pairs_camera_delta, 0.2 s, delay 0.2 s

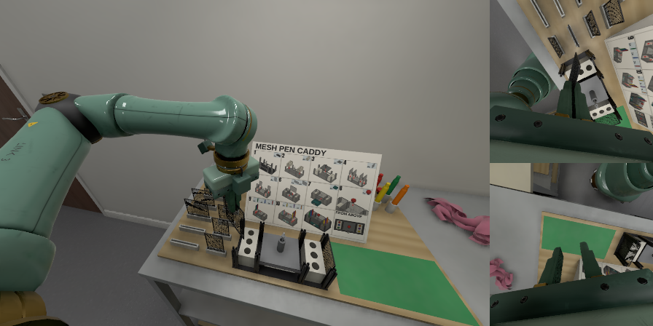R 445 154 247, 0 83 55, -98 12 -18, 29. L -27 103 399, -1 82 57, 81 -32 49, 2. Base. Camera 546, 0 -83 -56

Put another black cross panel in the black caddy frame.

R: position x=+0 y=+0 z=+0 rotation rx=+0.0 ry=+0.0 rz=+0.0 | L: position x=+67 y=+2 z=-23 rotation rx=-0.1 ry=+14.8 rz=+9.8 grip=-2 | base forward=+0 left=+0 turn_left=+0.0
